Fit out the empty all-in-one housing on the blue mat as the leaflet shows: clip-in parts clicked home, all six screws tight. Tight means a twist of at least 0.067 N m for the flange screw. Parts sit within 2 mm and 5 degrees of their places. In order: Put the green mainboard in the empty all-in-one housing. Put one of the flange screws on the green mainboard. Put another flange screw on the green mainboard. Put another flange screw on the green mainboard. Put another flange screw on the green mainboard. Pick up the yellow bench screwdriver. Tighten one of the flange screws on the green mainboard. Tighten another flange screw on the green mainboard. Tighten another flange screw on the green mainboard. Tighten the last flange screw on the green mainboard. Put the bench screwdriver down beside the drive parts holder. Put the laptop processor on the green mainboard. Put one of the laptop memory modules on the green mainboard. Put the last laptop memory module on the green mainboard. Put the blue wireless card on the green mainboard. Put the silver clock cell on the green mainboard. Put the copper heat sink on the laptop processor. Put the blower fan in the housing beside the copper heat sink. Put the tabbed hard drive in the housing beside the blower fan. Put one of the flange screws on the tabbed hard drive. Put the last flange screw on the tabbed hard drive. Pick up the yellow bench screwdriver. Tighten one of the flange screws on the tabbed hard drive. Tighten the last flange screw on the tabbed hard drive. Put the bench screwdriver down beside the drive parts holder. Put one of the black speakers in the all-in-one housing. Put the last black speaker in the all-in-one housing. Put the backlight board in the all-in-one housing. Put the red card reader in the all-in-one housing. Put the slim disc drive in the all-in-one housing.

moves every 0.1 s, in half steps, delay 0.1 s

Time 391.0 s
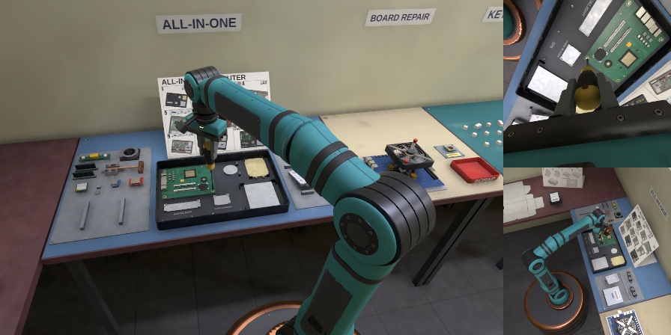C541 R471654443500600500417500556031

R497500511501654499500
R500500512501654498500
R504500512500654500500
R506500511500652500500
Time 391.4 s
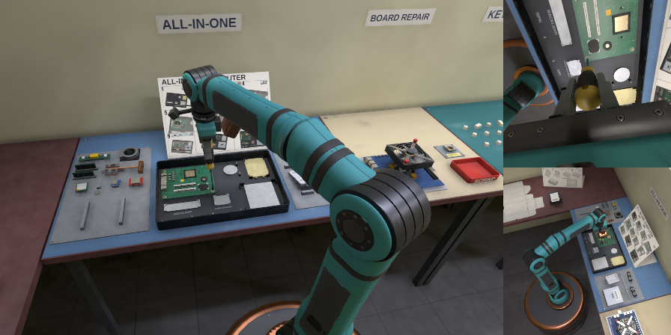C541 R470654445500600500485500599031

R507494508500616500500
R503486503499566498500
R502484499499494498500
R499486494500430500500
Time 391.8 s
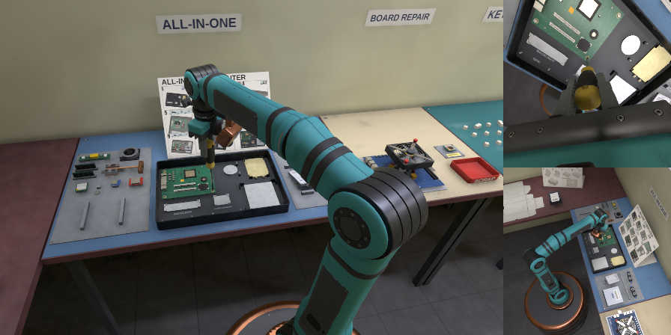C541 R470654446500600500551500586031

R498494489500382500500
R498496486500360500500
R500498485500352500500
R503498486500350502500
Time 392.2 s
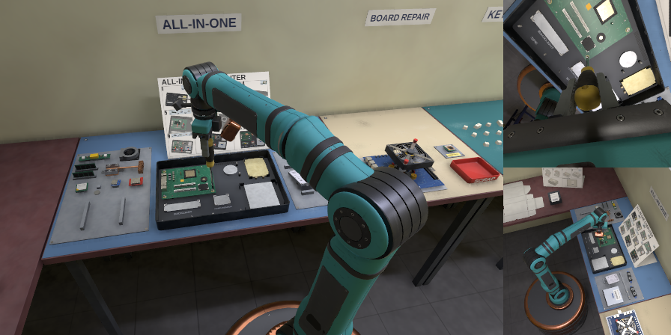C541 R470652445500600500505500600031

R506498487500350502500
R509496486501348503500
R510496488502350501500
R513496490501350501500
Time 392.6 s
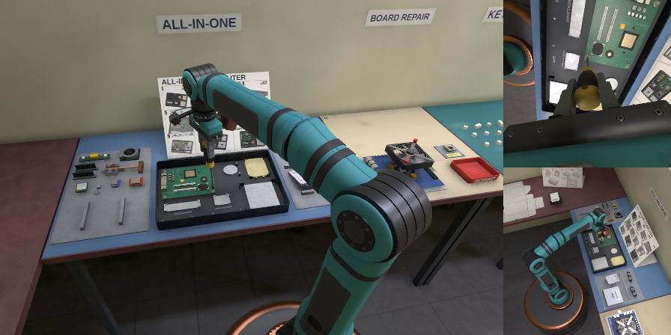C541 R470652443500600500431500572031

R513496494500352500500
R514496496500354500500
R514498497500356500500
R514498500500356502500
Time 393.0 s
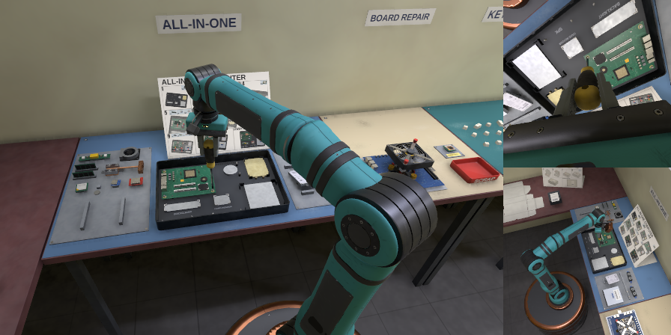C541 R472652442500600500400500499031

R514498503500354502500
R511498505500354500500
R510498507500354500500
R508496509500356500500
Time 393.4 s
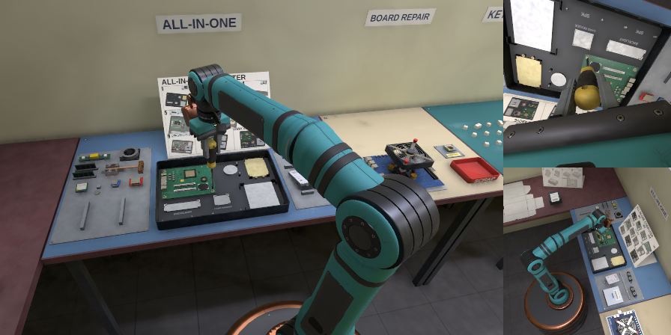C541 R474652443500600500430500428031

R507496510500356500500
R504496511500354500500
R502498510500352500500
R500498510500350500500
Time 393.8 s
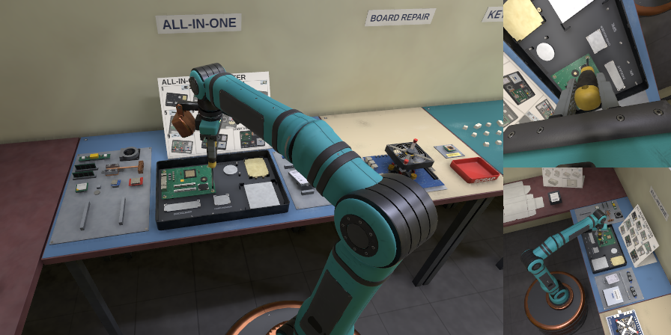C541 R475652445500600500501500400031

R496498509500348500500
R494496508500358500500
R495496506500398500500
hold
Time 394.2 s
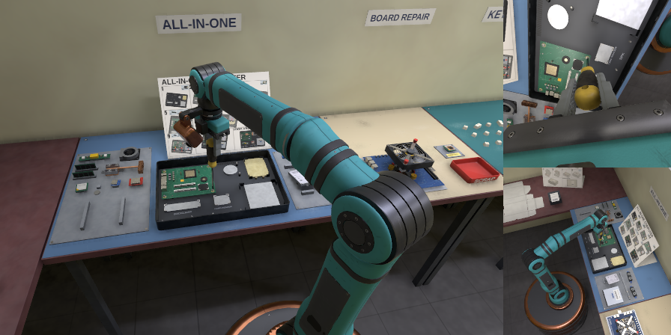C541 R474652446500600500574500432031

hold
R501498497500492500500
hold
hold
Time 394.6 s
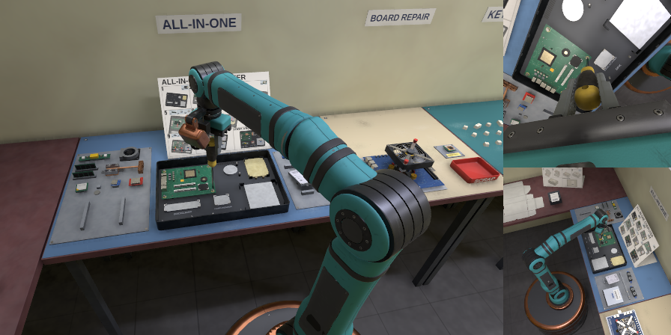C541 R474652447500600500588500452031

hold
R502504499
R504512498500508500500
R504512495500546500500
R507506492500590500500
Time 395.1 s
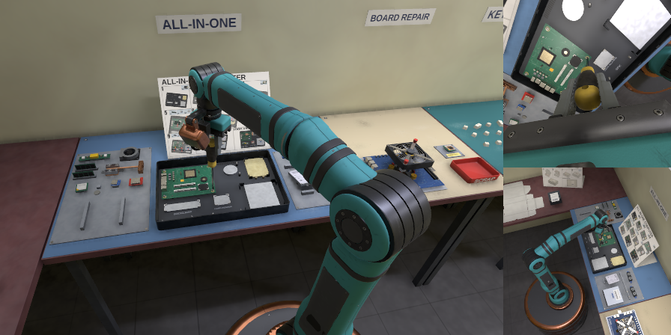C541 R474653447500600500588500452031

R507502489500624500500
R507502487500640500500
R505502485500646500500
R504502486500646500500
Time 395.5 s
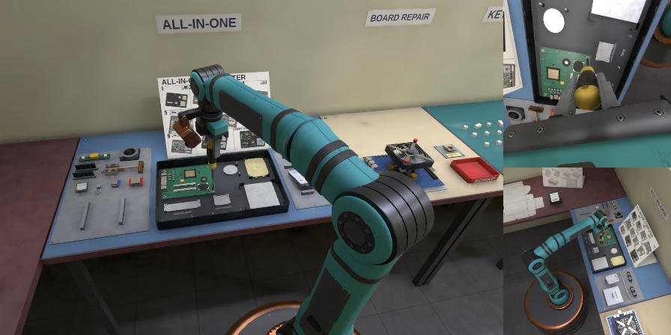C541 R474654446500600500550500413031

R501502485500648500500
R498502486500648500500
R495502486500648500500
R493502490500646500500
